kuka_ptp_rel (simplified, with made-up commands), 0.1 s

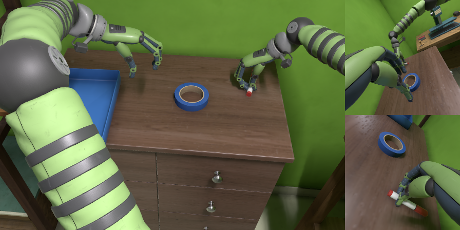R joints -4 76 31 37 -21 59 -62, 814 28 20, 4 -6 -100, 20 98 -5, 10, tips 14 29 147, 22 53 143, 6 53 144. L joints 27 33 7 74 35 76 -108, 664 365 189, 9 -33 -94, -25 91 -34, 54, tips 15 -6 146, 23 -75 144, 6 -75 143. Torso joints 533. Camera -25 227 759, 68 5 -73, 9 -100 1

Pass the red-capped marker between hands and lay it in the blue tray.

R: PTP_REL {A1 -0.22, A2 -0.42, A3 0.02, A4 -0.19, A5 0.07, A6 0.54, A7 0.21}
R: GRIP(0.0)
